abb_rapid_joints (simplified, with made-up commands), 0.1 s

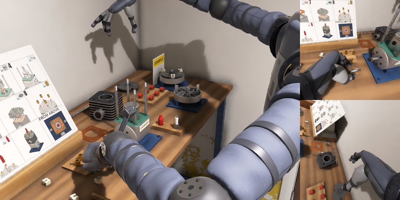R joints 98 50 -74 69 94 -76 -12, 653 -325 1093, 0 0 -100, 85 52 0, 80, tips 12 -4 123, 21 90 125, 3 90 125, -18 145 97, -38 122 87. L joints 65 57 -85 107 63 -29 61, 542 130 831, -8 -58 -81, -99 13 0, 12, tips 15 -28 124, 15 -66 126, 6 -43 74, -10 -40 66, -22 -39 60. Torso joints 626. Base. Camera 225 841 1380, 24 -88 -42, -97 -26 -1
T_ROB_R: MoveAbsJ [98.4,50.0,-74.1,68.9,94.3,-76.5,-11.7], v10, fine, tool0;
T_ROB_R: g_MoveTo 79.5;
T_ROB_R: Set_thumb [11.7,-4.2,123.4];
T_ROB_R: Set_index [20.5,90.3,125.5];
T_ROB_R: Set_middle [3.4,90.3,125.5];
T_ROB_R: Set_ring [-17.9,145.0,97.0];
T_ROB_R: Set_little [-38.0,122.2,86.7];
T_ROB_L: MoveAbsJ [64.9,56.9,-85.1,106.6,63.4,-29.4,61.3], v10, fine, tool0;
T_ROB_L: g_MoveTo 12.1;
T_ROB_L: Set_thumb [14.8,-27.6,124.5];
T_ROB_L: Set_index [15.3,-65.8,125.5];
T_ROB_L: Set_middle [6.2,-43.5,74.3];
T_ROB_L: Set_ring [-9.9,-40.3,66.2];
T_ROB_L: Set_little [-21.6,-38.8,60.0];
Set_torso [625.8];
Set_base [0.0,0.0,0.0];

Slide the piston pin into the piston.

T_ROB_R: g_MoveTo 78.9;
T_ROB_R: Set_thumb [11.8,-3.8,123.4];
T_ROB_R: Set_index [20.5,91.1,125.1];
T_ROB_R: Set_middle [3.7,90.5,125.2];
T_ROB_R: Set_ring [-17.8,144.6,97.1];
T_ROB_R: Set_little [-38.7,123.8,84.3];
T_ROB_L: MoveAbsJ [63.9,56.5,-85.1,105.9,62.4,-28.7,61.6], v60, fine, tool0;
T_ROB_L: g_MoveTo 12.7;
T_ROB_L: Set_thumb [14.7,-26.9,124.9];
T_ROB_L: Set_index [14.8,-66.6,125.7];
T_ROB_L: Set_middle [5.9,-43.4,74.4];
T_ROB_L: Set_ring [-10.0,-40.5,66.6];
T_ROB_L: Set_little [-21.4,-38.8,60.1];
